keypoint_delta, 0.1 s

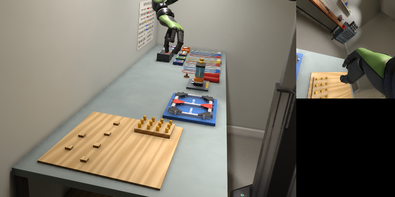R 111 257 1223, -11 95 -28, 64 -15 -75, 28, tips 15 25 124, 24 67 126, 7 70 125, -10 40 66. Base. Camera 592, 3 36 93, 100 -7 0

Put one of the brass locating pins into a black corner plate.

R502528496506499493484498501t500503500i500494500m500495500r500500500 B500500500
